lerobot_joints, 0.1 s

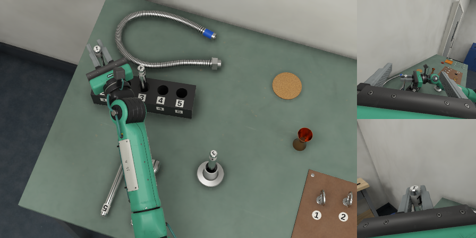R joints 20 -6 -16 84 -135 22 -43, 749 24 266, 84 54 -1, 54 -84 0, 19. L joints 25 34 -1 112 100 -63 140, 595 217 485, 41 -91 -7, -91 -41 -3, 110. Torso joints 816. Camera 44 -288 1675, 35 5 -94, 11 -99 -1
{"right_j1.pos": 20.2, "right_j2.pos": -6.4, "right_j3.pos": -16.5, "right_j4.pos": 84.4, "right_j5.pos": -135.3, "right_j6.pos": 21.9, "right_j7.pos": -43.0, "right_grip.pos": 17, "left_j1.pos": 25.2, "left_j2.pos": 34.4, "left_j3.pos": -0.8, "left_j4.pos": 112.0, "left_j5.pos": 100.3, "left_j6.pos": -63.4, "left_j7.pos": 139.9, "left_grip.pos": 100, "t1.pos": 816.2}

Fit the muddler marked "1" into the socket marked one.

{"right_j1.pos": 20.2, "right_j2.pos": -5.4, "right_j3.pos": -17.8, "right_j4.pos": 83.0, "right_j5.pos": -133.3, "right_j6.pos": 19.9, "right_j7.pos": -44.1, "right_grip.pos": 1, "left_j1.pos": 25.2, "left_j2.pos": 34.4, "left_j3.pos": -0.8, "left_j4.pos": 112.1, "left_j5.pos": 100.2, "left_j6.pos": -63.4, "left_j7.pos": 139.9, "left_grip.pos": 100, "t1.pos": 816.2}
